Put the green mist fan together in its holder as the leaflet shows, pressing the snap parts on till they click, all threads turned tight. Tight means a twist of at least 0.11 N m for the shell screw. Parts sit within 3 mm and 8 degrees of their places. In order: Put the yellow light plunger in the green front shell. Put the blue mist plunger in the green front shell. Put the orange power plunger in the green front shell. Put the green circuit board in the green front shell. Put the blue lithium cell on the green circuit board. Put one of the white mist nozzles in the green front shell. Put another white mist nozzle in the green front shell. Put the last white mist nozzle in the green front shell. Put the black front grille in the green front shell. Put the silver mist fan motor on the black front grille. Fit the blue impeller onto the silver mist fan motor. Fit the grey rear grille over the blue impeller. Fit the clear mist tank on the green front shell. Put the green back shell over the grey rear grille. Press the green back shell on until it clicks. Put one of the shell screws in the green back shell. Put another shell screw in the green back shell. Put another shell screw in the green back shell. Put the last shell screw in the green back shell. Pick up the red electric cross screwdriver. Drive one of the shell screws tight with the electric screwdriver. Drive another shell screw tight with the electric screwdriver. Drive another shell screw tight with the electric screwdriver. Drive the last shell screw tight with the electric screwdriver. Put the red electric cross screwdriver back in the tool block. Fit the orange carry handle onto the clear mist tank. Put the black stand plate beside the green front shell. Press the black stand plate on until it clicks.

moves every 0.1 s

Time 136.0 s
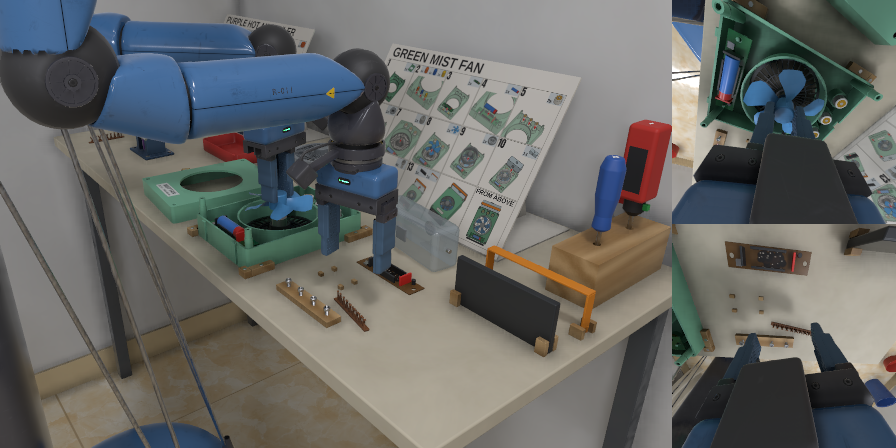C525 R507597429500600499579500439074e441527386 L477597483500600500560500580028e398527489

L500508500
L501509500
L500509500
L500505500
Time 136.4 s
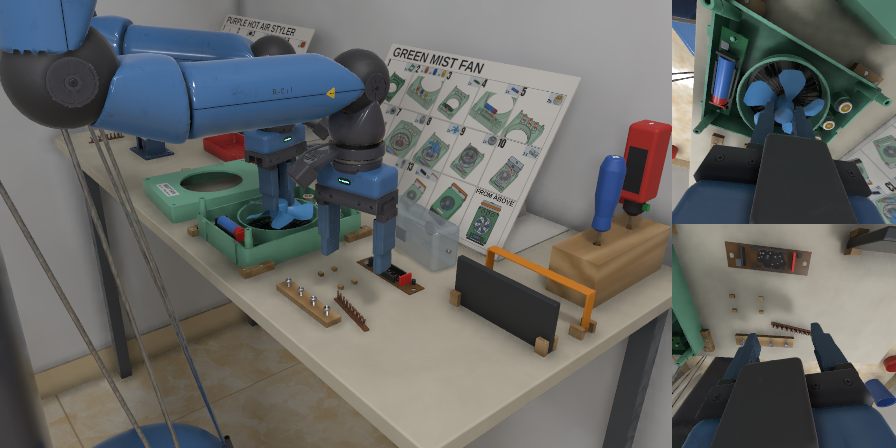C525 R507597429500600499579500439074e441527386 L477600483500600500560500580028e399527489

hold
hold
L500507500
L500511500
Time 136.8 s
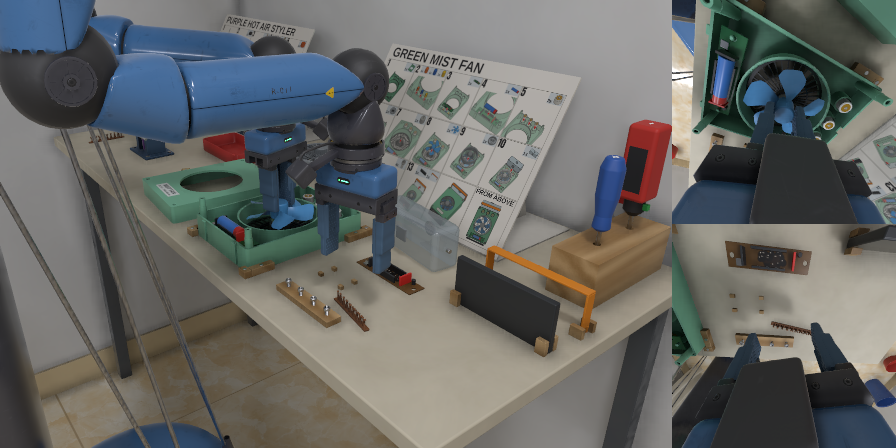C525 R507597429500600500580500439074e441527386 L478601483500600500560500580028e399527489

L499512500
L499512500
hold
L499511500
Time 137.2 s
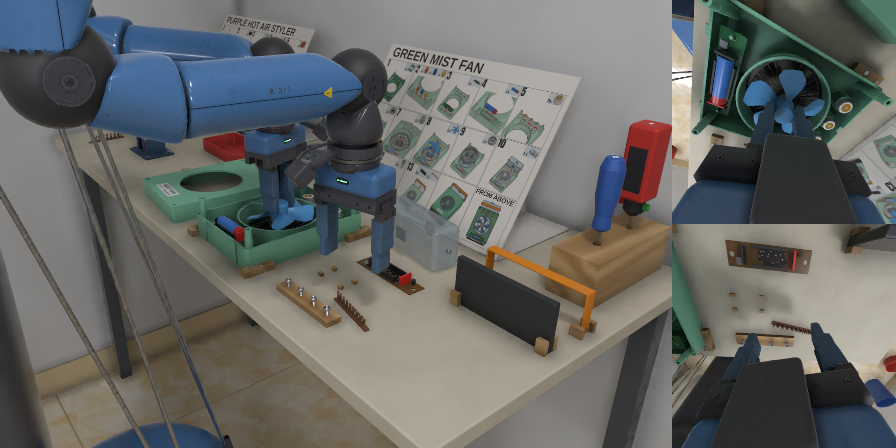C525 R507597429500600500580499439074e441527386 L478601483501600500560499580028e399527489

L499506500
L498501500
L498500500
hold
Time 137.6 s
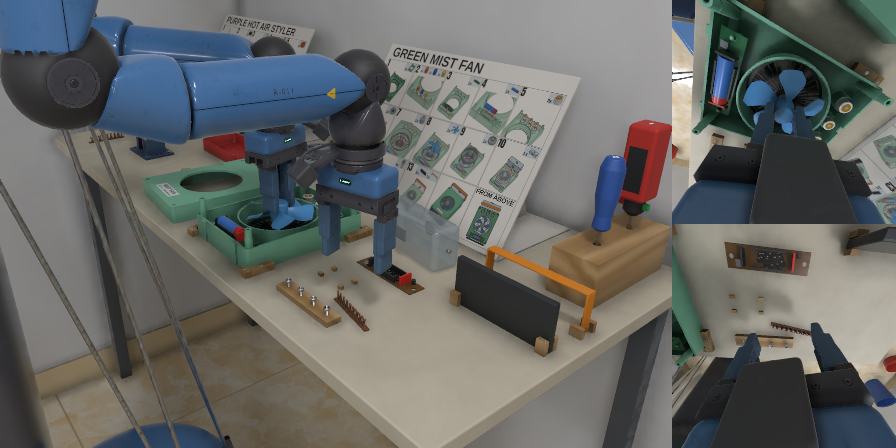C525 R508597429500600499579500439074e441527386 L477601483500600500560500580028e399527489

hold
L499500500500500500514
hold
hold
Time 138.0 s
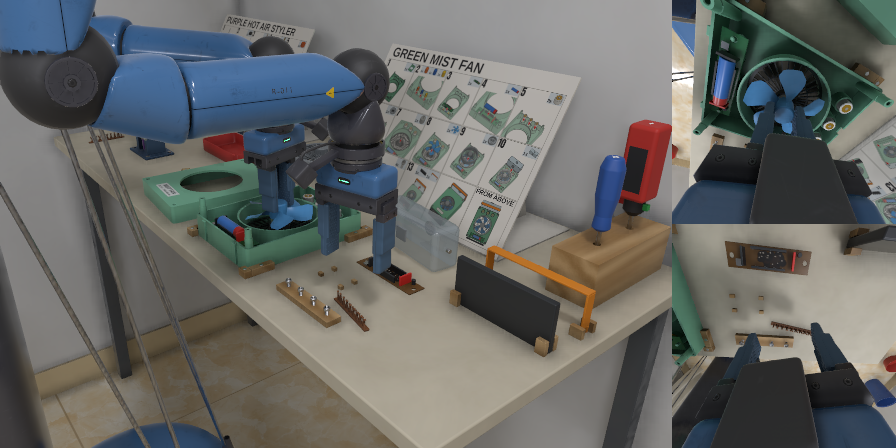C525 R507597429500600499579500439074e441527386 L477601482501600500560500580028e399527489

hold
hold
hold
L500499500
